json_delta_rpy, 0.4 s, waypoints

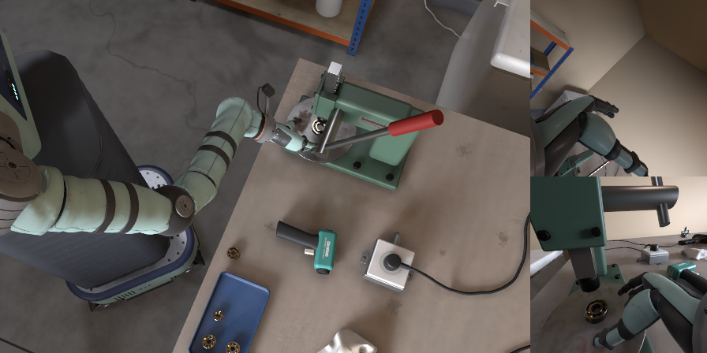R 580 -172 52, 72 19 -67, 26 -97 0, 47, tips 12 -3 104, 13 77 105, 5 37 62. L 334 15 792, 30 -95 3, -95 -30 13, 81, tips 13 10 103, 18 -89 104, 3 -89 105. Camera 281 -597 1230, 13 30 -95, 92 -40 0

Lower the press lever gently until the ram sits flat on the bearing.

{"right": {"position": {"x": -69.3, "y": -19.6, "z": 27.2}, "rotation": {"roll": 0.0, "pitch": -0.1, "yaw": 0.1}, "grip": 0.53, "thumb": {"thumb_x": 0.7, "thumb_y": 4.4, "thumb_z": 0.6}, "index": {"index_x": 0.2, "index_y": 0.4, "index_z": -0.5}, "middle": {"middle_x": 0.0, "middle_y": 0.1, "middle_z": -0.2}}, "left": {"position": {"x": -0.6, "y": -1.5, "z": 0.2}, "rotation": {"roll": 0.1, "pitch": -0.1, "yaw": 0.0}}}
